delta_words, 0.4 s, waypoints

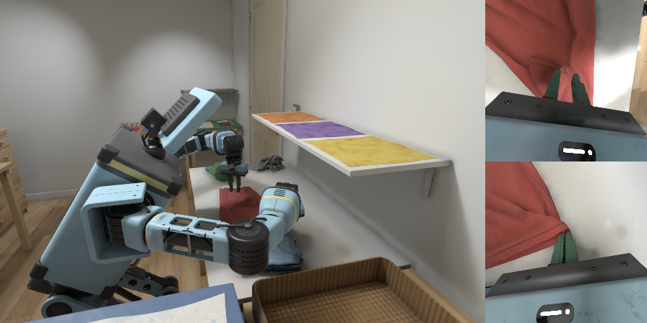R 167 571 916, 15 86 50, 98 -21 6, 2. L -42 512 1114, 0 100 0, -95 0 30, 22. Base. Camera 598, 0 33 95, 100 1 0

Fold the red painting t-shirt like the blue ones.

R right 0 tipaway 0 close 1 L left 1 down 3 away 8 cw 1 B500500500
